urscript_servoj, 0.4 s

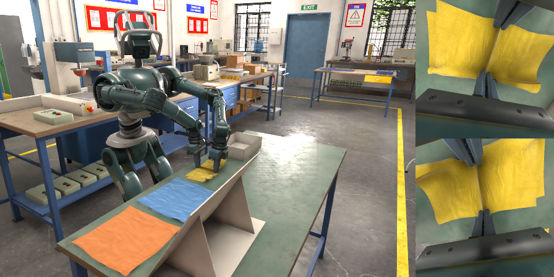R joints 93 8 -123 100 -99 58 -88, 395 -4 14, 11 0 -99, 6 -100 0, 2. L joints 80 3 -105 59 95 -75 -121, 500 -3 14, -11 0 -99, -5 100 0, 3. Torso joints 401. Base. Camera 1122 -1089 621, -50 80 -33, 85 53 1
servoj([1.6301, 0.1426, -2.1493, 1.7410, -1.7355, 1.0037, -1.5383]) # right
rq_move(251) # right
servoj([1.3925, 0.0573, -1.8296, 1.0362, 1.6527, -1.3086, -2.1121]) # left
rq_move(249) # left
set_torso([0.401])
set_base([0.000, 0.000, 0.0000])

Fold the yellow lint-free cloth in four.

servoj([1.6309, 0.1445, -2.1496, 1.7422, -1.7352, 1.0034, -1.5394]) # right
rq_move(248) # right
servoj([1.3924, 0.0573, -1.8289, 1.0343, 1.6544, -1.3146, -2.1137]) # left
rq_move(248) # left
